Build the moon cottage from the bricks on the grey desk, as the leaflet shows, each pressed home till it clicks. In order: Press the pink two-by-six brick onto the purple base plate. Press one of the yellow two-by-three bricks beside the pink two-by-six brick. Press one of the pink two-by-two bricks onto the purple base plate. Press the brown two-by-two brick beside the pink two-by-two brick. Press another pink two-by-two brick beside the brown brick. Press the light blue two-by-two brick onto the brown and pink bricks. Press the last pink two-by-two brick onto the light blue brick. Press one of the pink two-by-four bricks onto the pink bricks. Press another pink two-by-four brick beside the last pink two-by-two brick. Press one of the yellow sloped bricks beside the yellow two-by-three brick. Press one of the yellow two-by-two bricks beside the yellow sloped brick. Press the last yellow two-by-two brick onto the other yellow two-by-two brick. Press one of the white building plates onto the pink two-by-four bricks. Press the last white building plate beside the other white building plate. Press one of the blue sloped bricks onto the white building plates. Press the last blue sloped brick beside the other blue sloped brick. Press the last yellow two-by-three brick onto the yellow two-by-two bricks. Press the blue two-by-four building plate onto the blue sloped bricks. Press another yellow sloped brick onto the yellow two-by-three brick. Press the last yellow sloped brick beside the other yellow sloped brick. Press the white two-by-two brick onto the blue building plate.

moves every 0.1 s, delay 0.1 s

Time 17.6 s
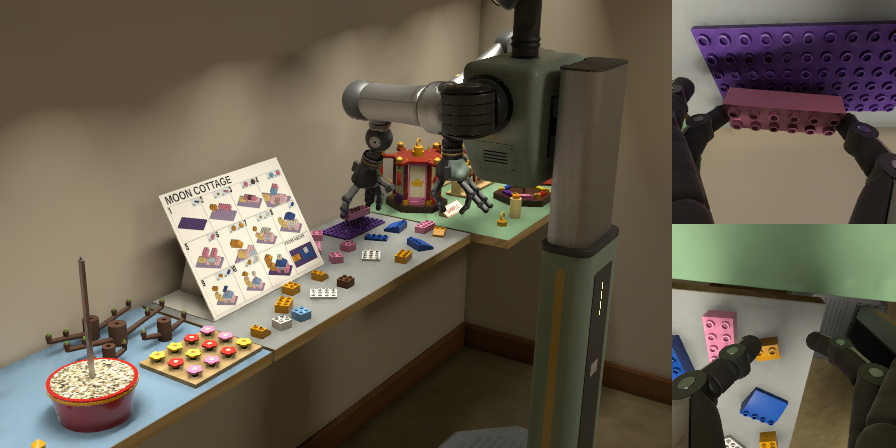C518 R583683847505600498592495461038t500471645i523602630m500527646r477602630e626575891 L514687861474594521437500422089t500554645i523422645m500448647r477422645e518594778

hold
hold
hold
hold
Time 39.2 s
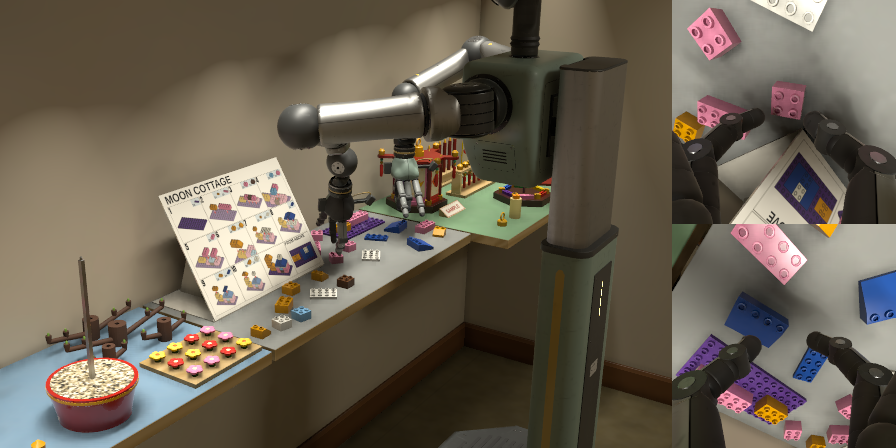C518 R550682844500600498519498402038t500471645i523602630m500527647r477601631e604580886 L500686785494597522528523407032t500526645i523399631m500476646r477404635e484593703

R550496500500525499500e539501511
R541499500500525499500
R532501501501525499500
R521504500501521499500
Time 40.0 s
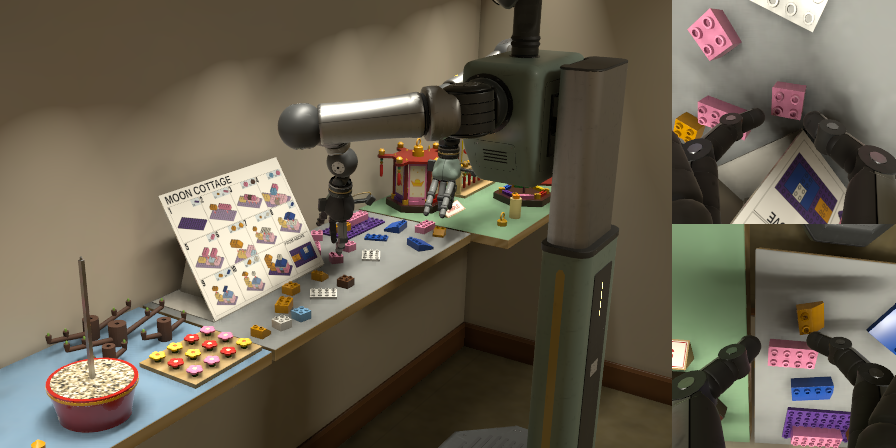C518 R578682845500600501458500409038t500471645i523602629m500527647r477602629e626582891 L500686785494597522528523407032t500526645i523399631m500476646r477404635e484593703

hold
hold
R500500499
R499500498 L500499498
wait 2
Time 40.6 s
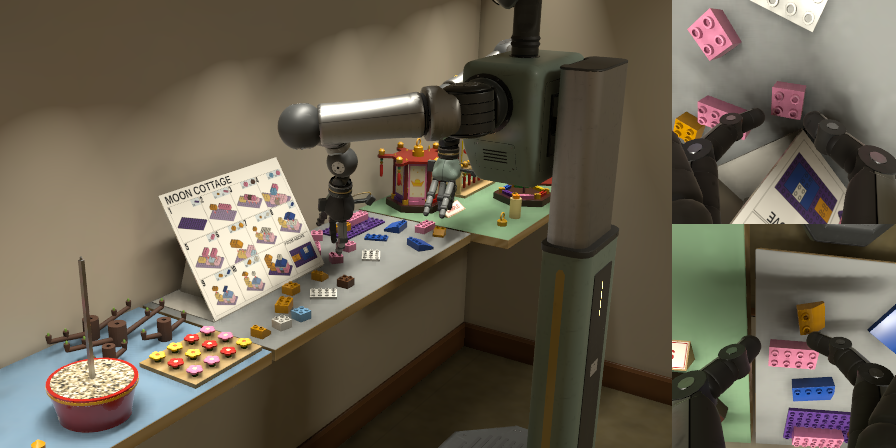C518 R578683845500600501458501409038t500471645i523602629m500527647r477602629e625582891 L500686785494597522528523407032t500526645i523399631m500476646r477404635e484593703

hold
L501504500
L502509501
L502511500499500500500
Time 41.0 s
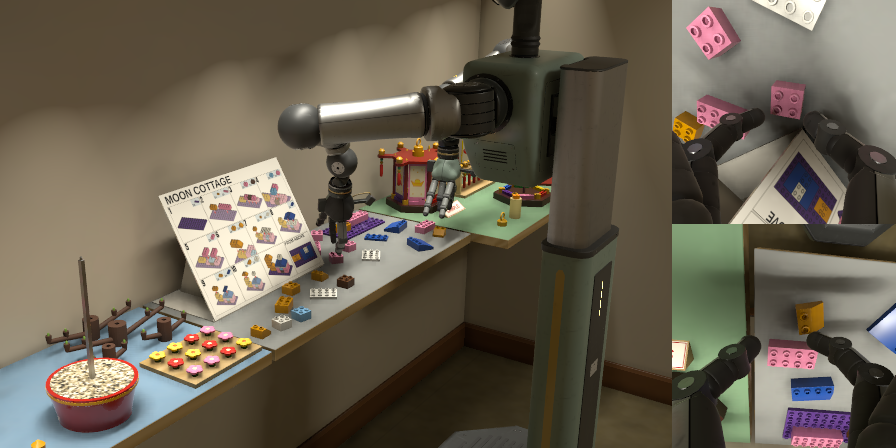C518 R578682844500600501458501409038t500471645i523602629m500527647r477602629e625582891 L500687785494597522527523407032t500526645i523399631m500476646r477404635e484594703

L501511499
L501509499
L501506499
hold
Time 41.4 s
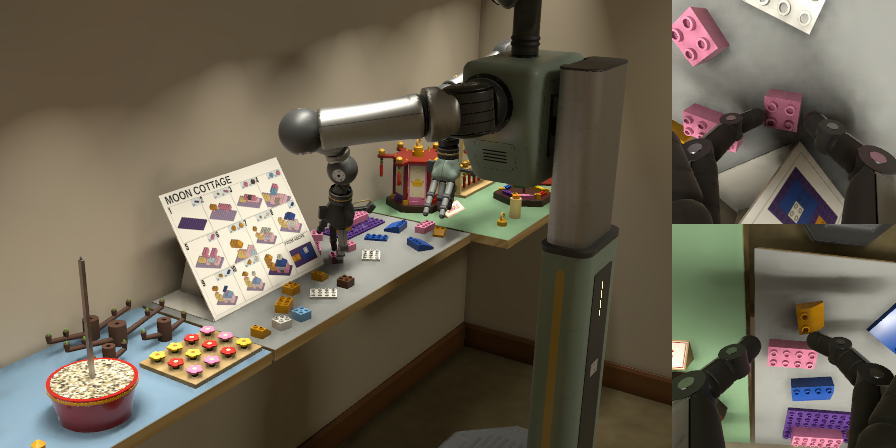C518 R577683845500600501458501409038t500471645i523602629m500527647r477602629e625582891 L500692785494598521528522406032t500526645i523399631m500476646r477404635e484597705

hold
hold
Rt500503500m500497500 Lt500497500i500498498m500503500r500493494
Rm500494499 L500500500t500494500m500506500
Rt500513496i500496504m500479493r500496504 Lt500490500m500510500
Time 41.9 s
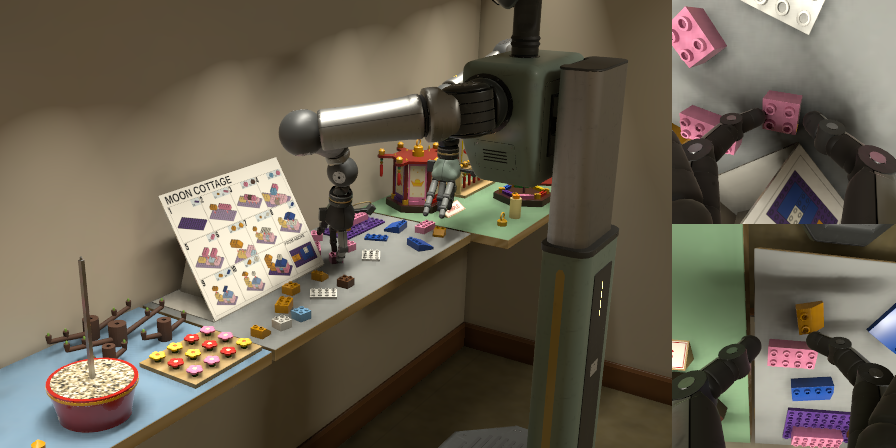C518 R577683844500600501458501409037t500472645i523602629m500526647r477602629e625582891 L500692785494598521527522406031t500525645i523400631m500477646r477403634e484597705

Rt500501500i500501500m500499500r500500499 Lt500498499m500504499
Rt500500501r500501499 Lt500497499i500499499m500506498r500499499
Lt500494498m500510497
Lt500493498i500500499m500510497r500501501
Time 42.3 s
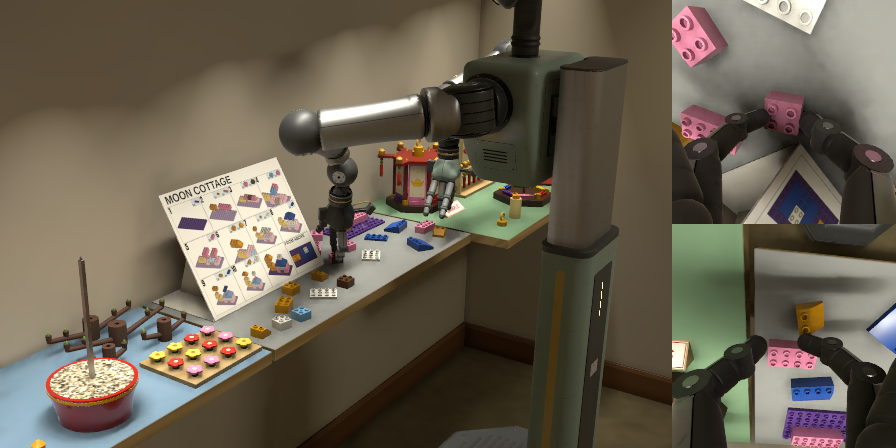C518 R578683844500600501458501409028t500476644i523602630m500521646r477602630e625582891 L500692785494598521527522406023t500522645i523401632m500481646r477400631e484597705

Lt500492498i500500499m500510497
Lt500492498i500500499m500512496r500501501
Lt500492498i500499499m500514496
Lt500491497m500515495
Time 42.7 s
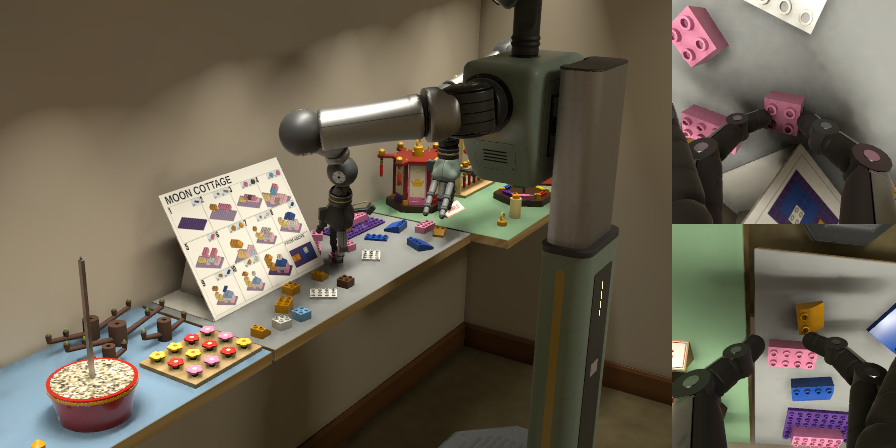C518 R578683844500600501458501409032t500474645i523601630m500523646r477603629e625582891 L500692785494598521527522406021t500520644i523405636m500481646r477401632e484597705

Lt500490497m500516494r500501501
L501498499i500497498m500518493
L501492499t500489496m500519492r500502501
L502482503501502500500t500488496i500498498m500520492e499488503
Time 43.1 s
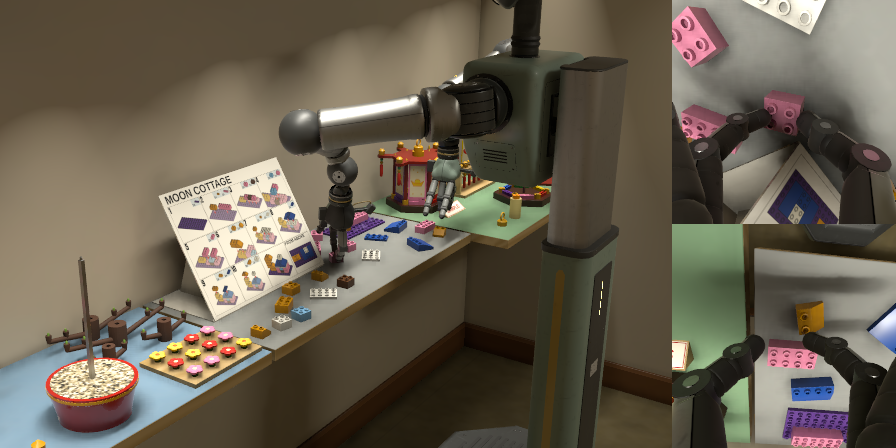C518 R577683844500600501458501409032t500474645i523601630m500524646r477603629e625582891 L500692785494598521528522406021t500520644i523405636m500481646r477402633e484597705

L503473508501506501500m500522491r500501501
L508473521501511501500t500487495m500523490r500504503
L513478540502514500500t500486495i500504503m500524490r500505504
L517487553503516500500i500505504m500525489r500503502
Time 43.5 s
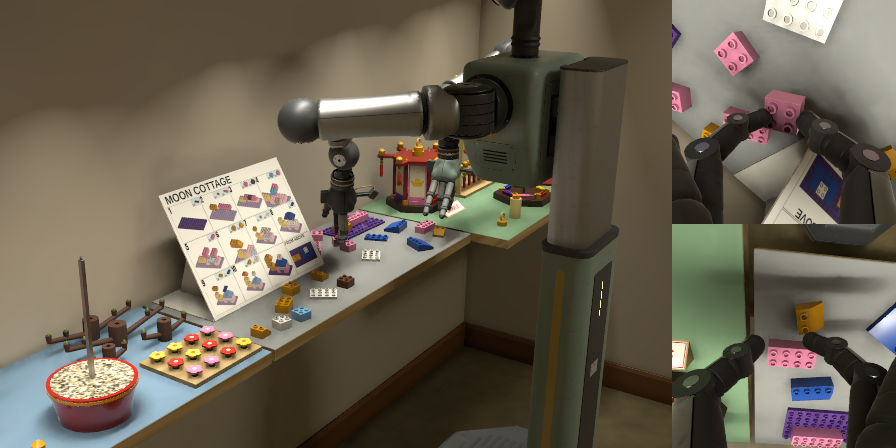C518 R578682844500600501458501409032t500474645i523601630m500524646r477603629e625582891 L502681792495597523516524404021t500519644i523404635m500481646r477405635e483591708

L519495560503517500500t500485494i500506504m500527488r500502501e506500551
L520500562503517500500t500484494i500503502m500528487e510499554
L520501562503517500500t500483493m500529485r500503501
L520500560504516500500i500502501m500530485r500504502
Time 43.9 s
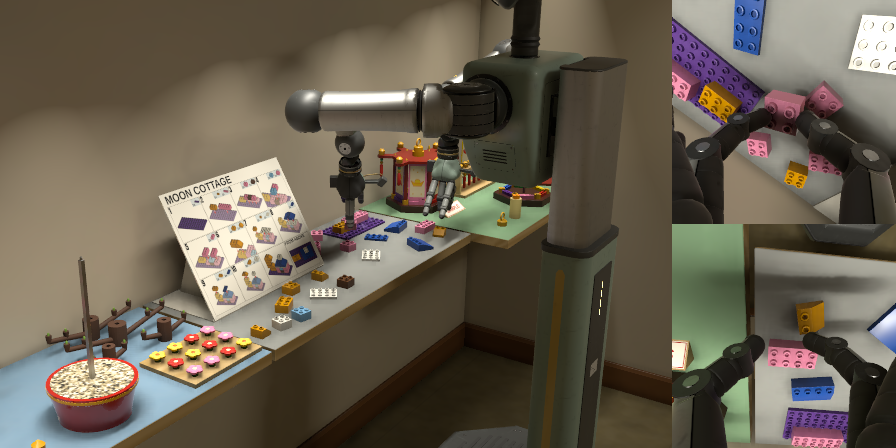C518 R577683845500600501458501409032t500474645i523601630m500524646r477603629e625582891 L510680819502596527492527404020t500519644i523410639m500481647r477408638e486590729

L520500561504516500500t500482493m500531484r500504502
L518501558504516500500i500503502m500533483r500503502e525501549
L518501556504517499500t500481492i500502501m500534482e529500549
L515501548503517499500t500480492i500502501m500535481r500502502
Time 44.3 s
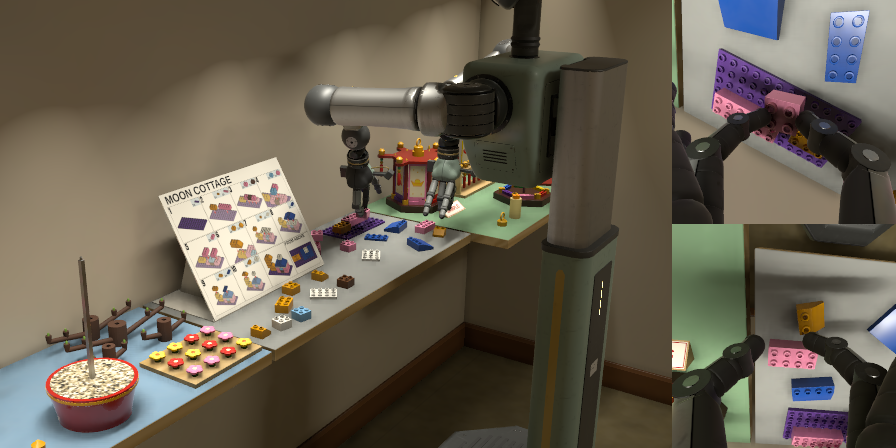C518 R578683845500600501458501409032t500474645i523601630m500524646r477603629e625582891 L519680846510595530468532411020t500519644i523412640m500481647r477412640e495591752

L512503539503516499500t500479491i500502501m500536480
L507505527503514499500i500502501m500537479r500502501
L504505515503512499500t500478490i500502501m500538477r500502501
L501504505502507500500
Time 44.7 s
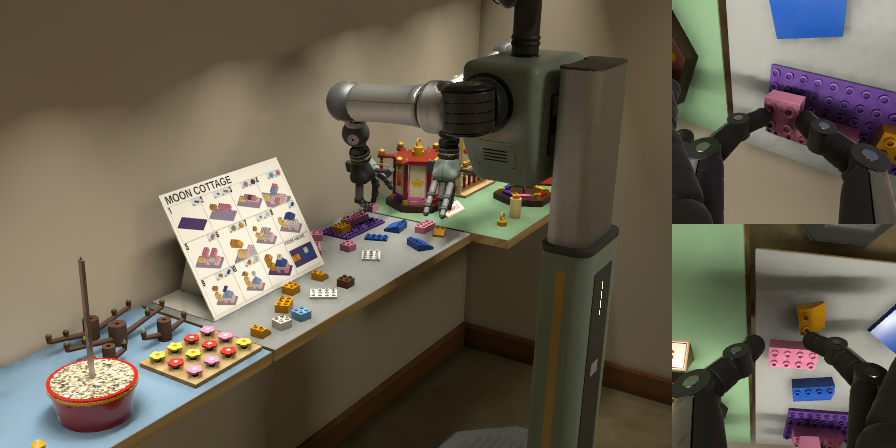C518 R578683845500600500458500409032t500474645i523601630m500524646r477603629e625582891 L524683862520593529447536423020t500518644i523414641m500481647r477415642e509593769

L500502501502503500500t500477489i500502501m500540475r500502501
hold
Lt500476489i500502501m500542473r500502501
Li500502501m500543472r500502501
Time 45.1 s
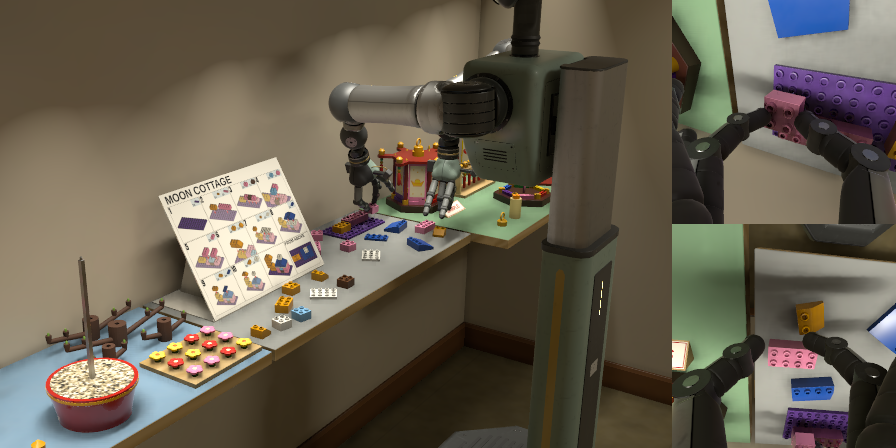C518 R578683845500600501458501409032t500474645i523601630m500524646r477603629e625582891 L524684863521593530445537425019t500518644i523416642m500481647r477416642e509593770

Lt500475488i500503501m500544471r500502501
Lm500545470r500502501
L500499497t500474487i500502501m500546468r500502501
hold
Lt500473486i500502501m500547466r500502501
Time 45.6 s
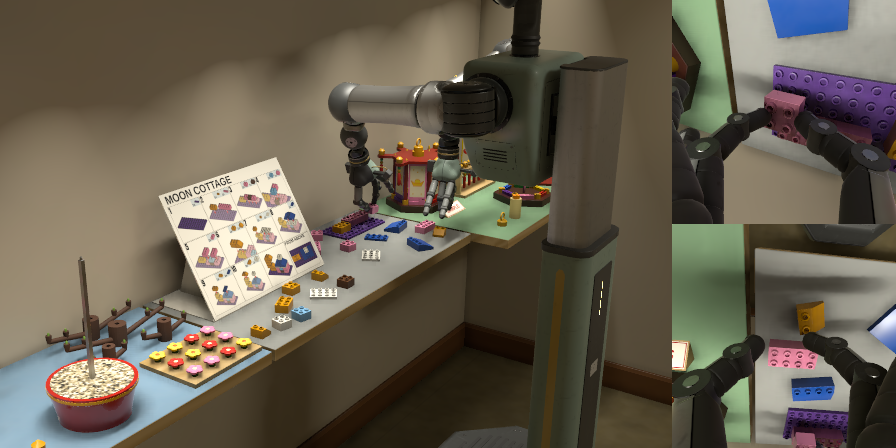C518 R578683845500600500458500409032t500474645i523601630m500524646r477603629e625582891 L524684863521593530445537425019t500518644i523419643m500481647r477419643e509593769

Lt500472486m500548465r500503501
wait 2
L500501498499499499500i500502501
L500504497499498497500
L500508498
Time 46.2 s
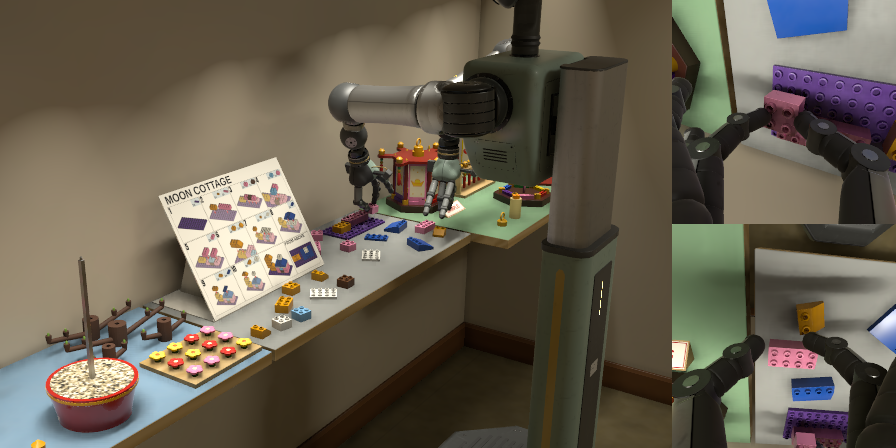C518 R578683845500600501458501409032t500474645i523601630m500524646r477603629e625582891 L524684863522593530446537424019t500517643i523421644m500481647r477422645e509594770

L499510499
L500509499
L499507499
L499506499
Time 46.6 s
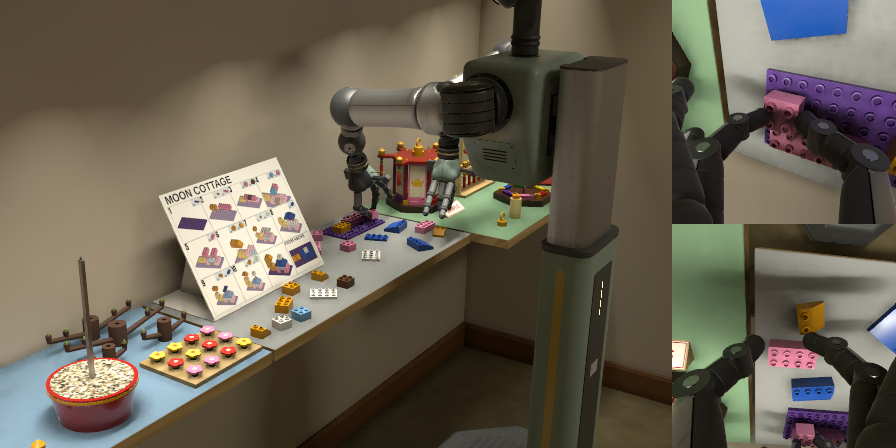C518 R578683845500600501458501409032t500474645i523601630m500524646r477603629e625582891 L524688863523593530448538424019t500517643i523422645m500481647r477422645e510597770

L500505498
L501505498
L500507498
L500510498
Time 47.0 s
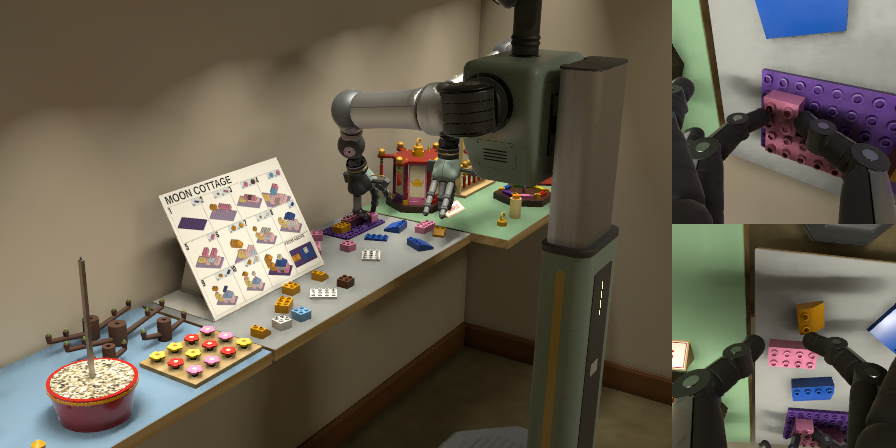C518 R578682845500600501458501409032t500474645i523601630m500524646r477603629e625582891 L523690863523592530448538424019t500517643i523422645m500481647r477422645e511598770

L500512498t500474488m500548464r500501501
L501509498500500500500t500472485m500548467
L501509498501500499500
L501509498502500498500
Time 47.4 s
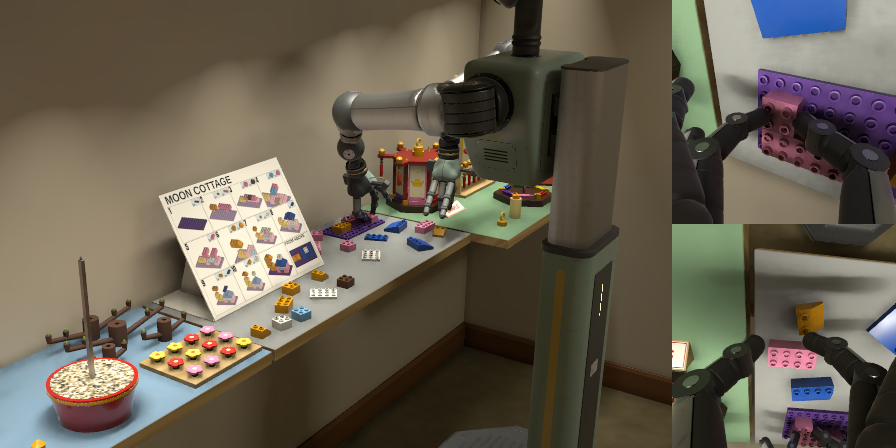C518 R578682844500600501458501409032t500474645i523601630m500524646r477603629e625582891 L523691863524592531448539424019t500516643i523422645m500480647r477422645e511599770

L501509498503500497500
L501505499501500499500
L502501499498500501500
L502500500
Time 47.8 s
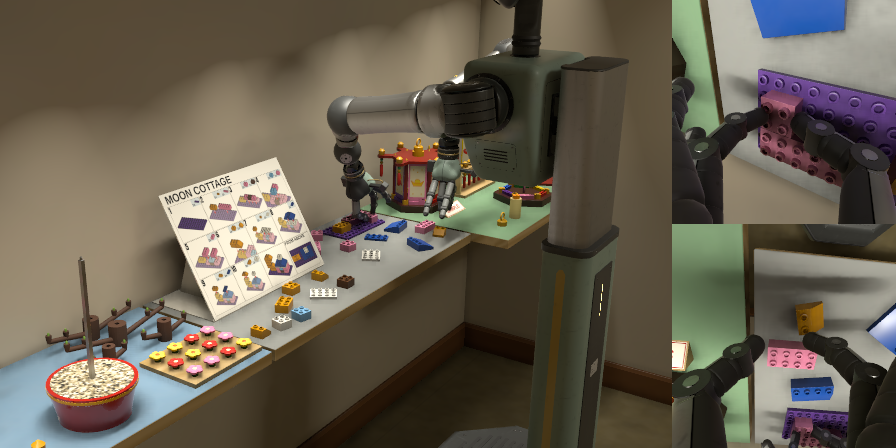C518 R578683844500600501458501409032t500474645i523601630m500524646r477603629e625582891 L523692862527590535449544426018t500515642i523422645m500479648r477423645e508601767

L502500499
hold
hold
L501500498t500480491m500540478
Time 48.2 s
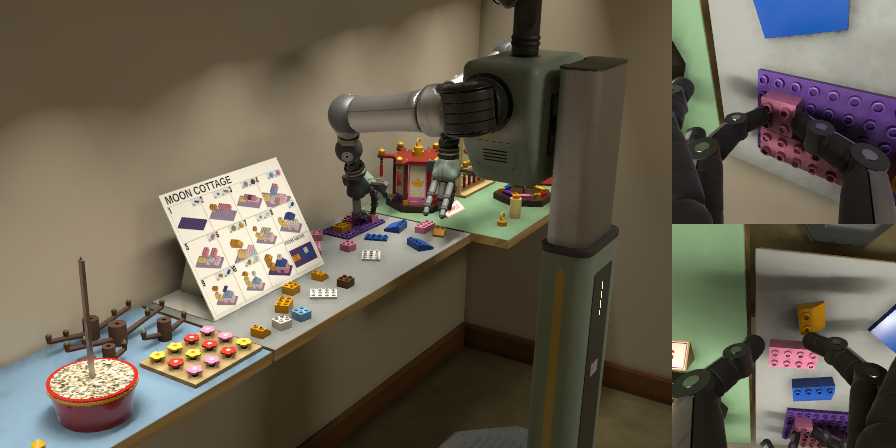C518 R578683845500600500458500409032t500474645i523601630m500524646r477603629e625582891 L523692863526591533449542425018t500515642i523422645m500479648r477423645e509600768

L501499498t500493498m500515495
L501498498t500501500m500499500
hold
L500497499m500499500
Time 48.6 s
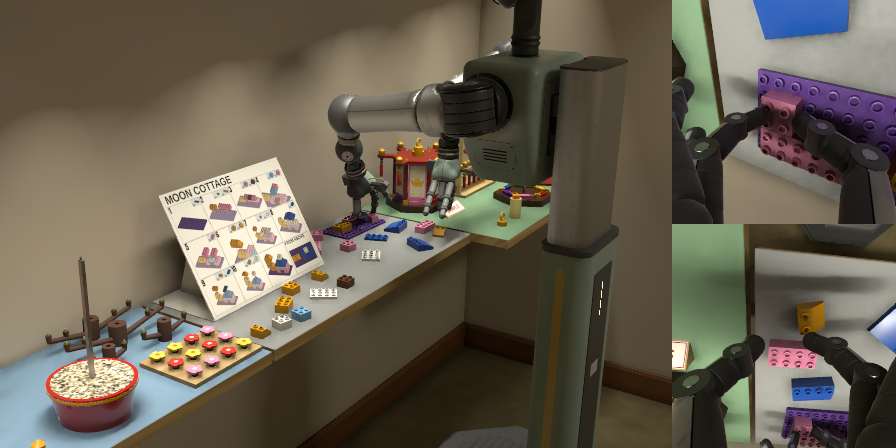C518 R578683845500600501458501409032t500474645i523601630m500524646r477603629e625582891 L523691863526591533449542425020t500516642i523422645m500479648r477423645e509600768

L500495499t500501500m500499500
L501491499t500503500i500498499m500497500r500498499
L500487496t500504500m500496499
L498485487499499501500t500505501i500491496r500491495e490488491
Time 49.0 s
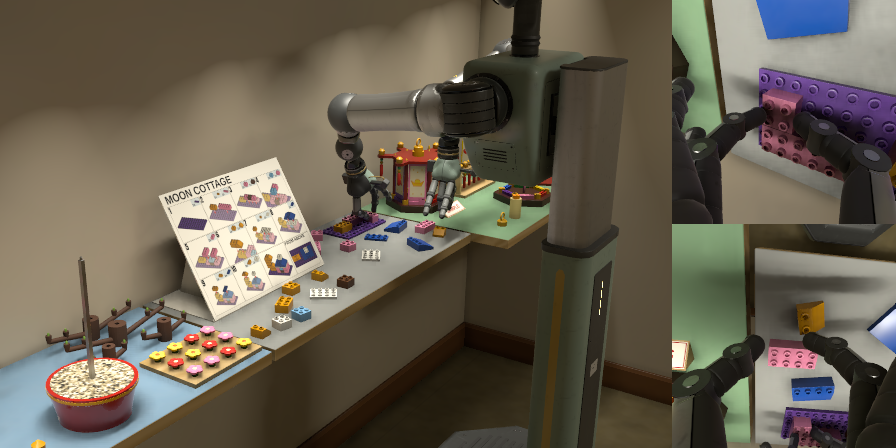C518 R578683845500600500458500409032t500474645i523601630m500524646r477603629e625582891 L523690863526591533449542425023t500517642i523422645m500477648r477423645e508599768

L497486475t500505502i500487493m500499499r500485491
L495490459499499501500t500505502i500486492r500483490
L493494448498499501500t500505502i500487491m500501500r500484490
L492497441497498501500i500489492r500489492
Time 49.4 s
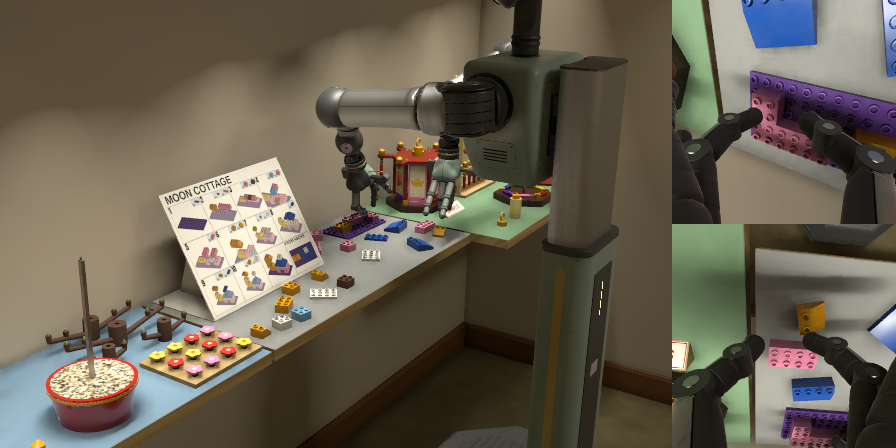C518 R578683845500600500458500409032t500474645i523601630m500524646r477603629e625582891 L522684853524592532449540424030t500522644i523411639m500474647r477410638e500595758

L492498439498498501500i500491493r500493494e475495454
L492500439498499502500i500494495e479494454
L492499439497499502500e483496454
L492499439497498501500e486497451
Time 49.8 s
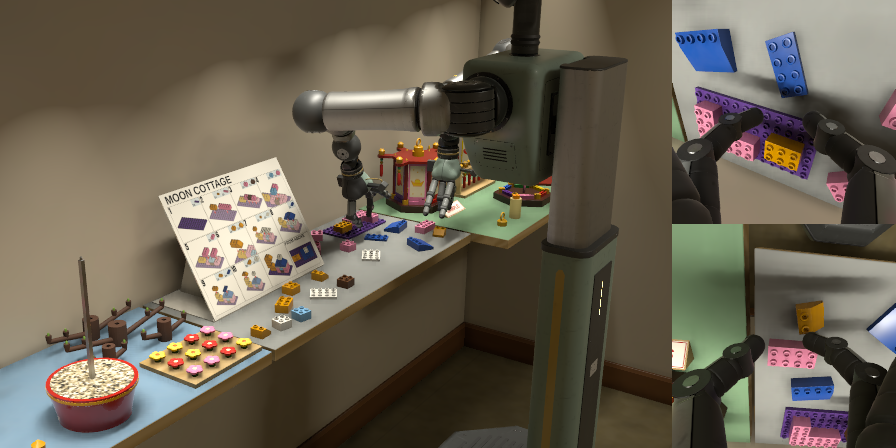C518 R578682845500600500458500409032t500474645i523601630m500524646r477603629e625582891 L518684827520593530450536421033t500525645i523399631m500475647r477399630e488592737

L492498440498498501500i500499499e489493449
Re499499500 L492499439497499501500
L492499440497499501500
L492499441498498501500
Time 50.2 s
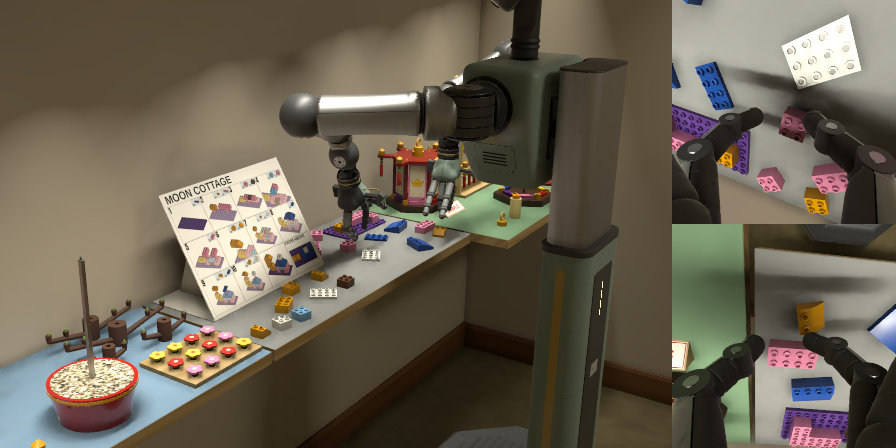C518 R578683845500600500458500409032t500474645i523601630m500524646r477603629e625582891 L514683800517595527451532419033t500525645i523398629m500475647r477398629e483590714

L492500439497498501500
L492498439497499502500
L492498442498499502500
L493500443497498501500
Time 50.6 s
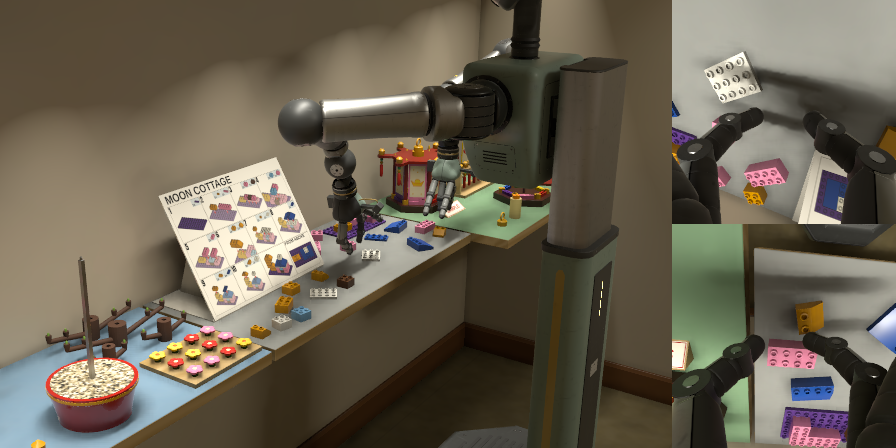C518 R577682844500600501458501409032t500474645i523601630m500524646r477603629e625582891 L511683774514596525453528417033t500525645i523398629m500475647r477398629e485589689

L493501446497498501500e518496453
L494502457497499502500
L495504467497499502500
L498505480498499501500
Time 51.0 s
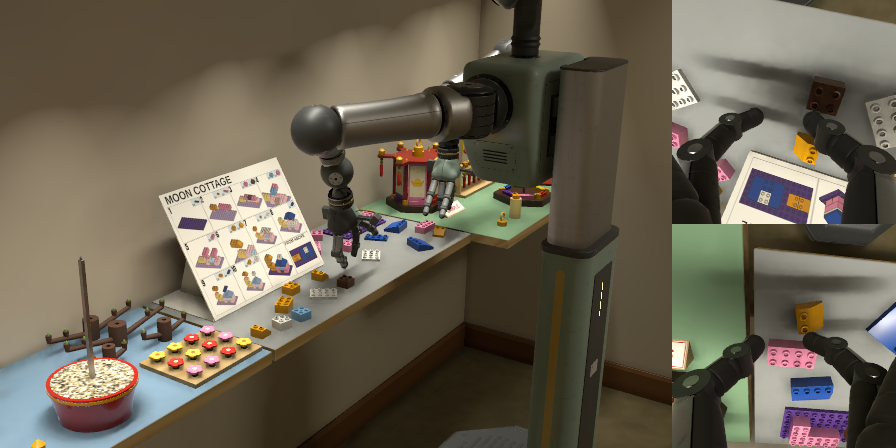C518 R578682844500600501458501409032t500474645i523601630m500524646r477603629e625582891 L507684749511597521454524414033t500525645i523398629m500475647r477398629e495588665

L499505489499499501500
L500503496499499501500
L501501499
hold
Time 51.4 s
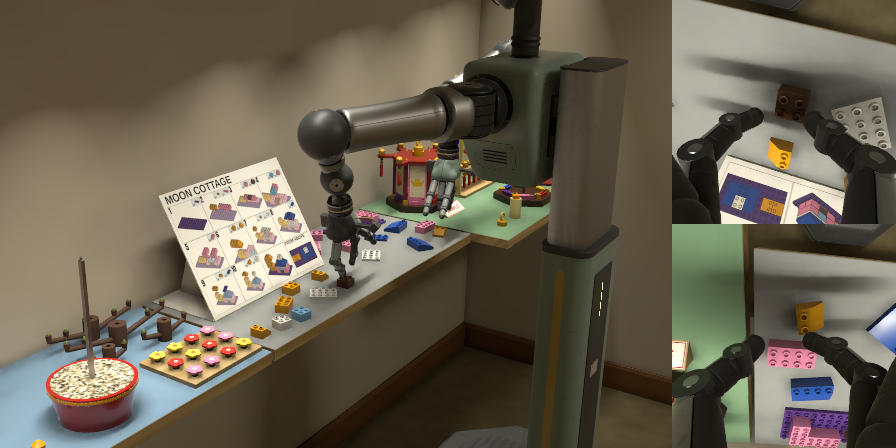C518 R577682844500600501458501409032t500474645i523601630m500524646r477603629e625582891 L506686745509598520455522413033t500525645i523398629m500475647r477398629e496588663

hold
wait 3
L501500501
hold
L501499501
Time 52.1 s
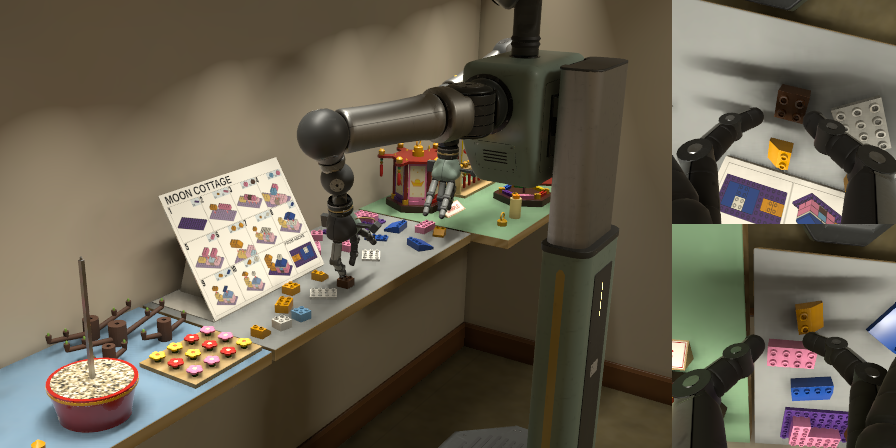C518 R577682844500600501458501409032t500474645i523601630m500524646r477603629e625582891 L506686745509598519455522413033t500525645i523398629m500475647r477398629e496588663

L501499500
hold
L500500499500501500500
L499503498500503499500
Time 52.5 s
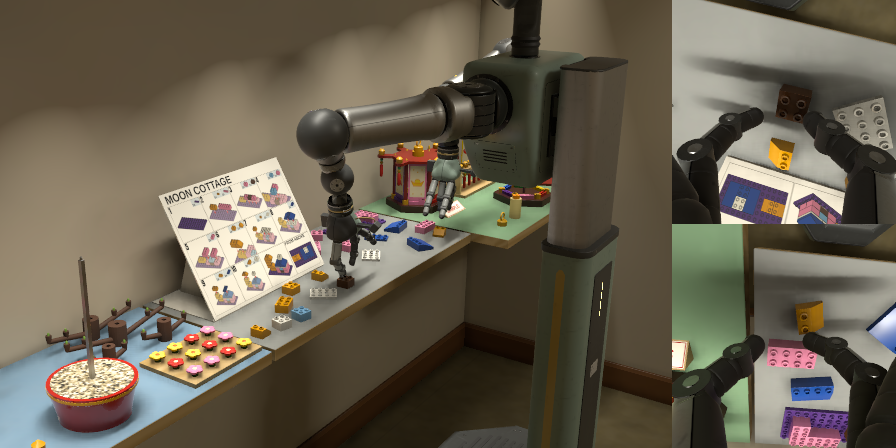C518 R577682844500600501458501409032t500474645i523601630m500524646r477603629e625582891 L506686745509598519455522413033t500525645i523398629m500475647r477398629e495588664

L498505498501505499500
L497505498501506499500
L498506498500505500500
L500509499
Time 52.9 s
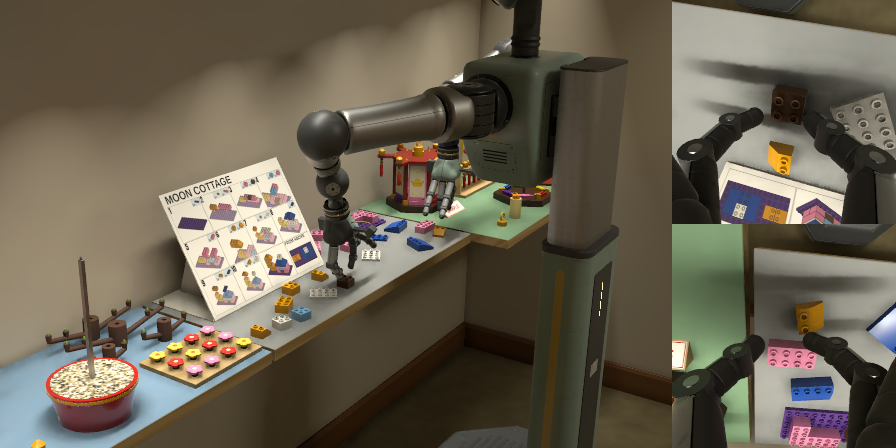C518 R577682844500600501458501409032t500474645i523601630m500524646r477603629e625582891 L505688745512597519449523417033t500525645i523398629m500475647r477398629e496589663

L501510500
L501508500
L500504499
hold
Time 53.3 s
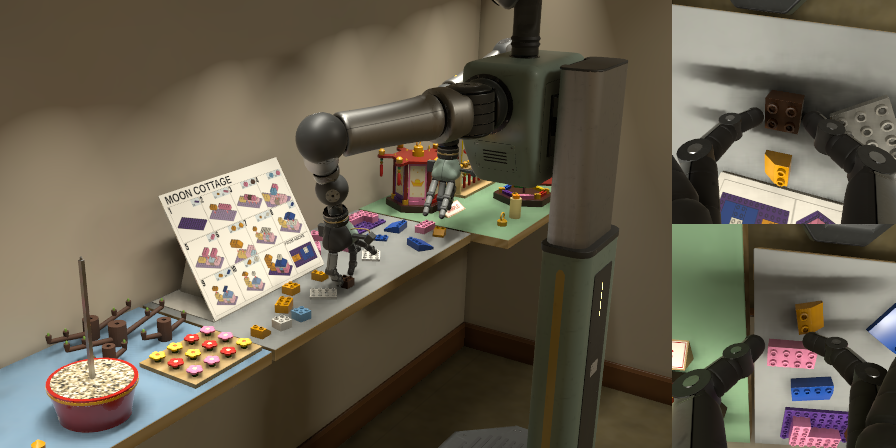C518 R577682844500600501458501409032t500474645i523601630m500524646r477603629e625582891 L505692745512597519448522417033t500525645i523398629m500475647r477398629e495591665

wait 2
Lt500497500m500504500
L501500500t500493500m500508500
Lt500490500m500511500
Lt500497499i500500501m500506498
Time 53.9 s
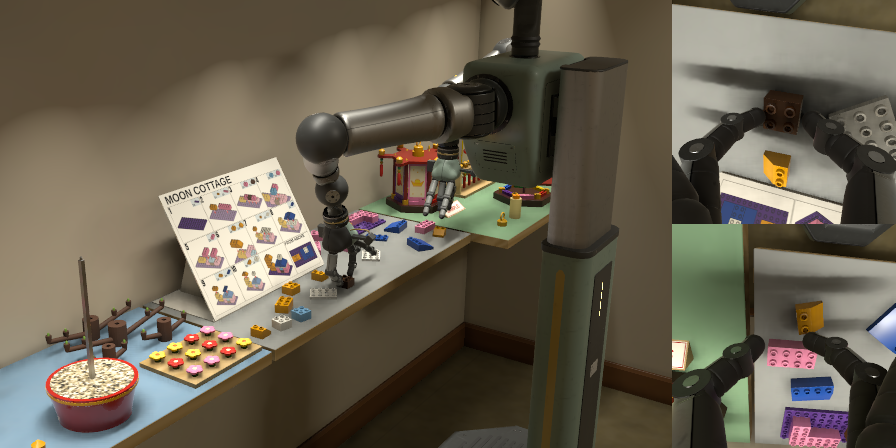C518 R577682844500600501458501409032t500474645i523601630m500524646r477603629e625582891 L505693744512597519448522417028t500524645i523398629m500478647r477398629e495591664

Lt500497498i500502502m500508496r500502502
Lt500494498i500503503m500511496r500504503
Lt500492498i500505504m500511497r500504504
Lt500491498i500505504m500511497r500504504
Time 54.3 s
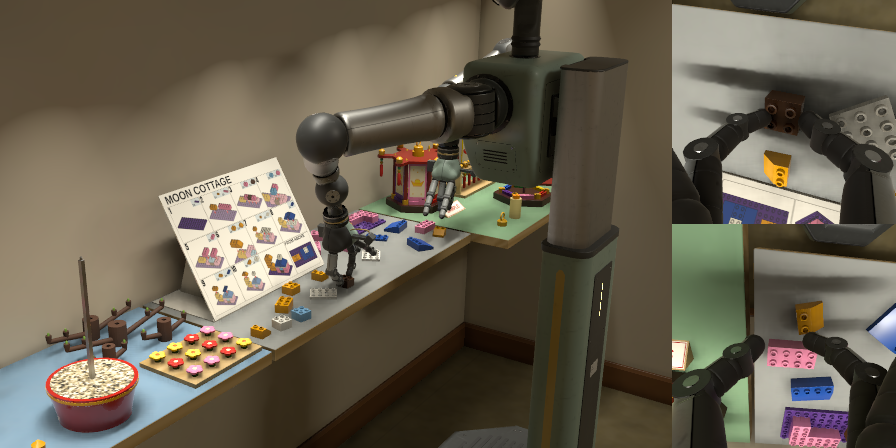C518 R577682844500600501458501409032t500474645i523601630m500524646r477603629e625582891 L505692745512597519448523417022t500521644i523399630m500482646r477399631e495591664

Li500505504m500513497r500504503
Lt500491497m500515495r500502501
Lt500491497i500503502m500516494
Lt500490497m500518494r500502501
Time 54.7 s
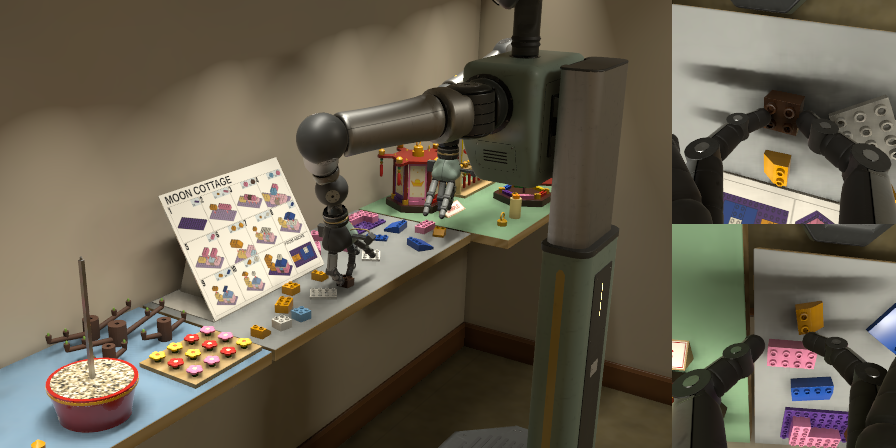C518 R577682844500600501458501409032t500474645i523601630m500524646r477603629e625582891 L505692744512597519448523417021t500520645i523404635m500481647r477404635e495591664

L501498499t500489497i500502502m500519493r500503502
L501493499t500488496i500502501m500520492r500504503
L501485504t500488496i500502502m500522491
L502478511501500500500t500487495i500501500m500523490r500502502
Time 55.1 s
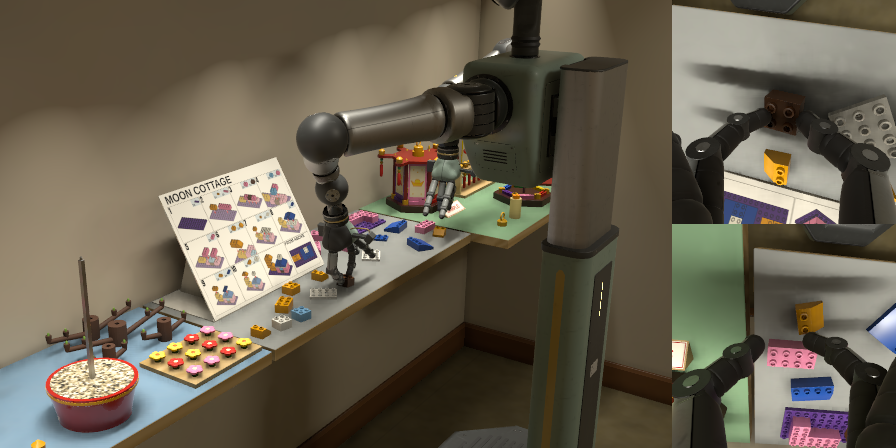C518 R577683844500600501458501409032t500474645i523601630m500524646r477603629e625582891 L505691744512597519448523417021t500519645i523406636m500481647r477406636e495590664

L504478524501500499500t500486495i500502501m500524489r500502501e489490519
L506483540501501499500i500501500m500525488r500502501
L507490552501501499500t500485494i500502501m500527487r500502501
L508496555
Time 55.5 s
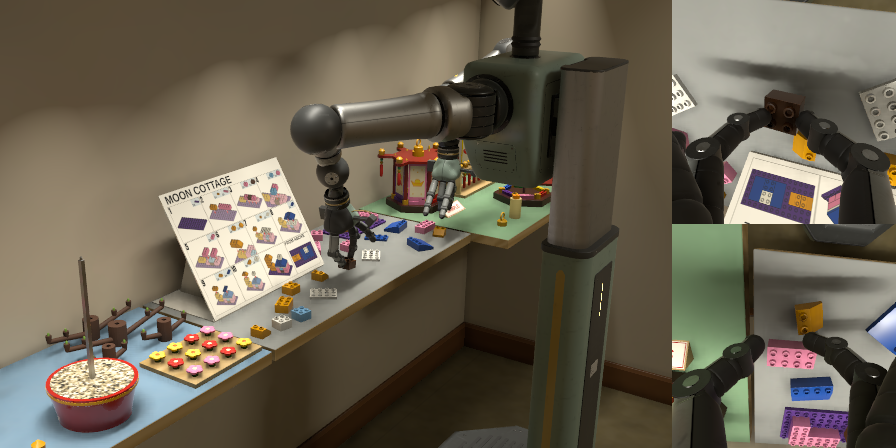C518 R578682844500600501458501409032t500474645i523601630m500524646r477603629e625582891 L506683755513597521448524418020t500519645i523409638m500481647r477409638e491587672

L508498556502500499500t500483494i500502502m500529486r500502501e484500557
L508498558503501499500t500483493i500502502m500530485
L508498556t500482493i500502502m500531484r500502502
L509499558502500499500t500481492i500502501m500533483
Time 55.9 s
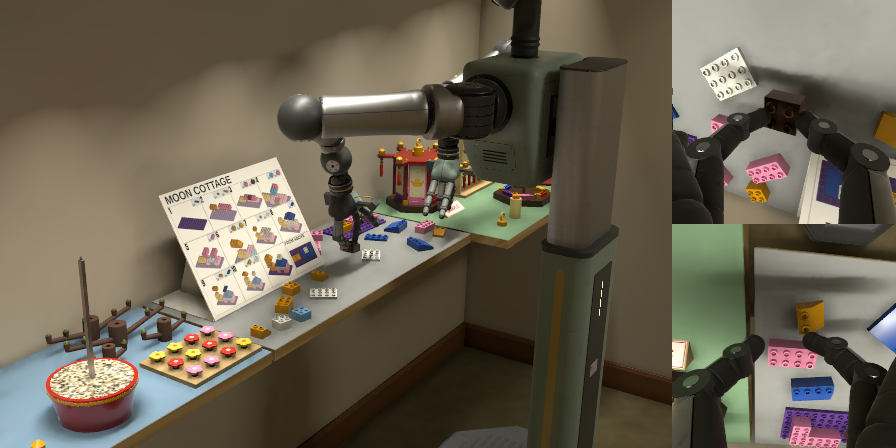C518 R577683845500600501458501409032t500474645i523601630m500524646r477603629e625582891 L509682780515596522448527419020t500519644i523410639m500481647r477411639e484587696

L508499556502500499500
L508498558503501499500t500480491m500535481r500503501e505503552
L507498557t500479491i500502501m500536480r500501501e508500552
L508499556502501500500m500537479r500502501e512503552
